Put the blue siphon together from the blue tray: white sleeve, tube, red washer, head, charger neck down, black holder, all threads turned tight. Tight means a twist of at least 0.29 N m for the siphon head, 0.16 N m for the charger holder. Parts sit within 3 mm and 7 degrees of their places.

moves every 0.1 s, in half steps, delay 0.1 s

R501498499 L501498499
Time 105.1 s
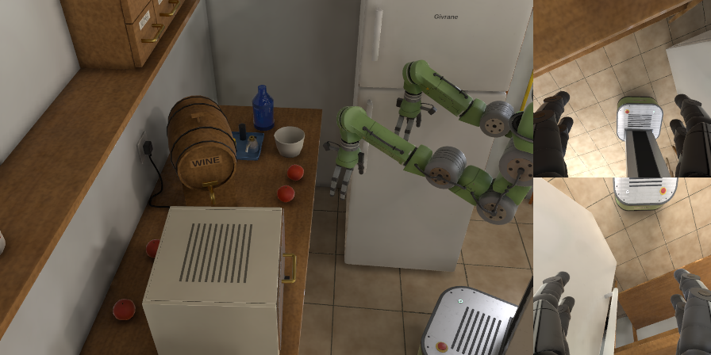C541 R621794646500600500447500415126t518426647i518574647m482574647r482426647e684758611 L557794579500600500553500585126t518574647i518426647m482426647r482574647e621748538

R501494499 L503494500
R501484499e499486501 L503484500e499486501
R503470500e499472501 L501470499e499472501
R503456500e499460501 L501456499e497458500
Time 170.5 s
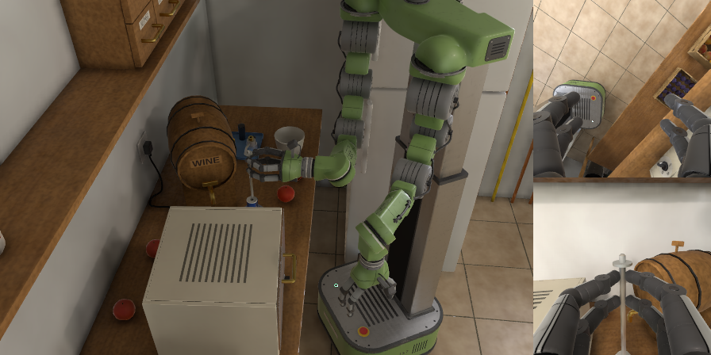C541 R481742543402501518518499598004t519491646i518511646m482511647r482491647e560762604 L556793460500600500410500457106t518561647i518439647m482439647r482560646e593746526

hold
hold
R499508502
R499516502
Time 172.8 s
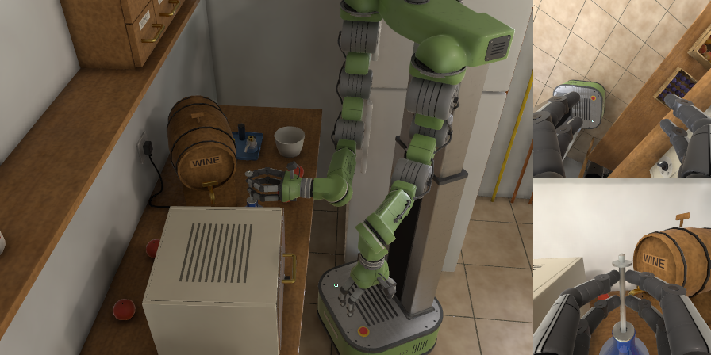C541 R480763543402500518518499598004t519491647i518511646m482510647r482491647e561765606 L556793460500600500410500457106t518561647i518439647m482439647r482560646e593746526

hold
hold
R501514503i500490496m500490495r500511495
R501526503t500510496i500484493m500483492r500517492
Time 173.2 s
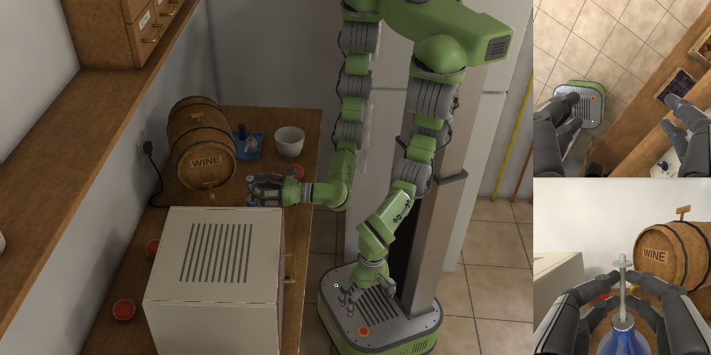C541 R480765543402500518518499598004t519491646i518511646m482510647r482491647e561765606 L556793460500600500410500457106t518561647i518439647m482439647r482560646e593746526

R501522503t500513494i500480491m500480490r500520490
hold
Rm500480490r500520490
hold
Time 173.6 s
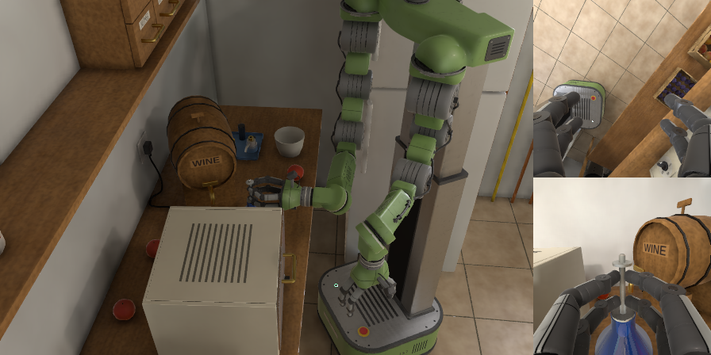C541 R480769543402500518518499598003t519492646i518510646m482510646r482491646e561765606 L556793460500600500410500457106t518561647i518439647m482439647r482560646e593746526

Rm500502499r500499499
Rm500503500r500497500
Rm500503500r500497500
Rm500503499r500496499
Rm500504499
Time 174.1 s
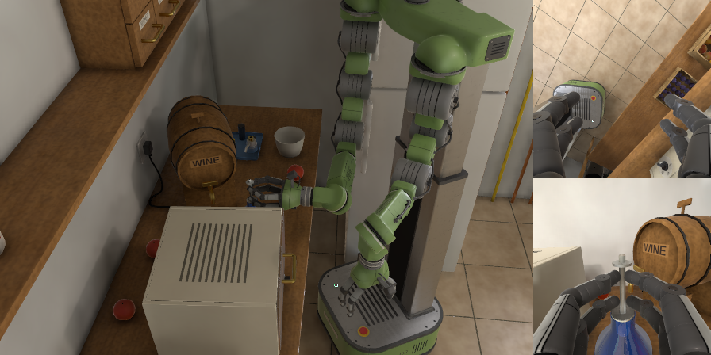C541 R480769543402500518518499598003t519492646i518510646m482513646r482488646e561765606 L556793460500600500410500457106t518561647i518439647m482439647r482560646e593746526

Rm500504500r500496500
Rm500506501r500494501
Rm500506501r500494501
hold
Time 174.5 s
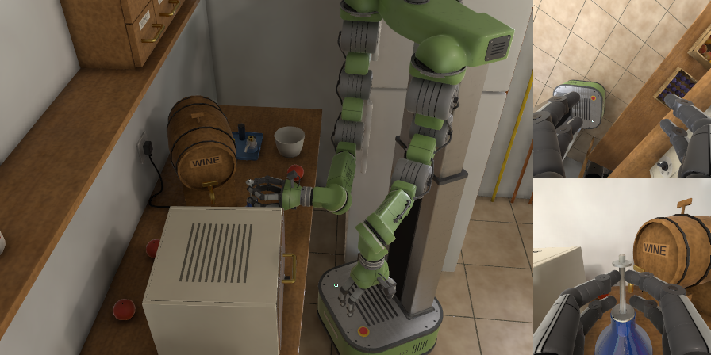C541 R480769543402500518518499598003t519492646i518510646m482518646r482483646e561765606 L556793460500600500410500457106t518561647i518439647m482439647r482560646e593746526

hold
hold
Rm500506500r500494500
hold
Rm500506500r500494500
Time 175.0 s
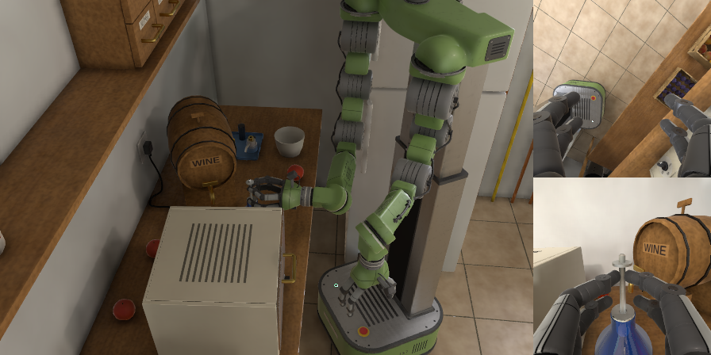C541 R480769543402500518518499598003t519492646i518510646m482524646r482477647e561765606 L556793460500600500410500457106t518561647i518439647m482439647r482560646e593746526

Rm500507500r500494500
Rm500507500r500494500
Rm500507500r500494500
Rm500507500r500494500
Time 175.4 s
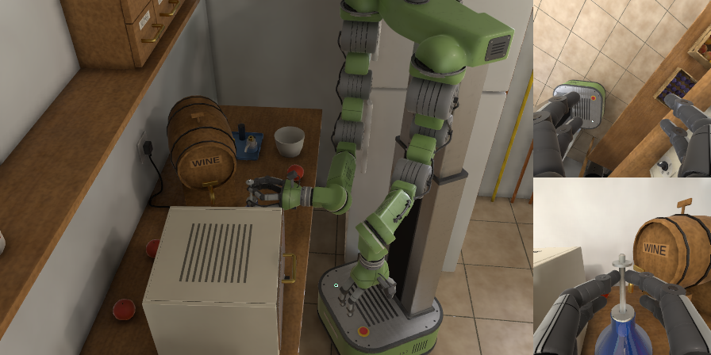C541 R480769543402500518518499598003t519492646i518510646m482532646r482470647e561765606 L556793460500600500410500457106t518561647i518439647m482439647r482560646e593746526

hold
hold
hold
R502518501
